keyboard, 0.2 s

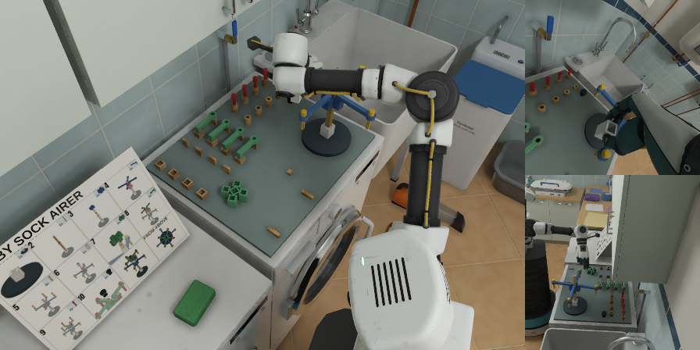R 92 778 910, -1 100 3, 45 -3 89, 20, tips 15 28 125, 24 62 126, 6 64 125, -10 43 56, -22 41 51. Base. Camera 1901, 0 79 62, 100 0 0

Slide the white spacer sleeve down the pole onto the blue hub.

> d29 r28 w16 e5 x15
